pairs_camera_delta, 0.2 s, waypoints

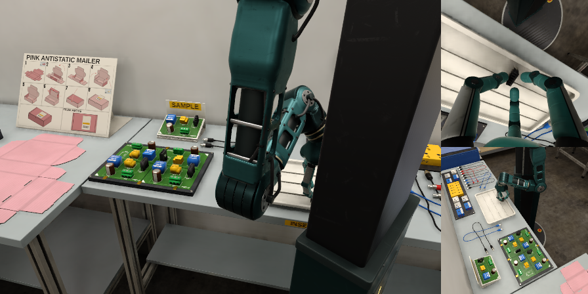R 246 109 797, 1 87 49, -97 -12 23, 27, tips 0 -22 152, 19 11 152, -19 11 152. Base. Camera 534, -1 -87 -49

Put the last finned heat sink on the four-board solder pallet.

position x=+0 y=+13 z=+7 rotation rx=+0.0 ry=+0.0 rz=+0.0 grip=-5 thumb thumb_x=+0 thumb_y=+4 thumb_z=+0 index index_x=-3 index_y=-1 index_z=+0 middle middle_x=+3 middle_y=-1 middle_z=+0 | base forward=+0 left=+0 turn_left=+0.0
